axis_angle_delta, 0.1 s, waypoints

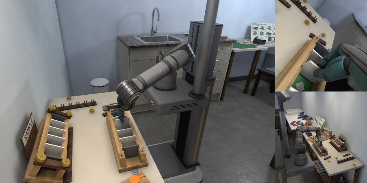R 384 275 89, 2 -1 -100, -10 -99 1, 0, tips 11 33 104, 17 44 106, 4 45 105. Base. Camera 505 902 540, -26 -86 -44, -96 29 1

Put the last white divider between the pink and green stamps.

position: 0.0 0.0 -1.8; rotation: 0.56 0.55 -0.62 0.1; gripper: 0.0; thumb: 0.4 2.0 -0.9; index: -0.1 -1.3 -0.5; middle: 0.1 -0.8 -0.5
base: 0.0 -0.1 0.0
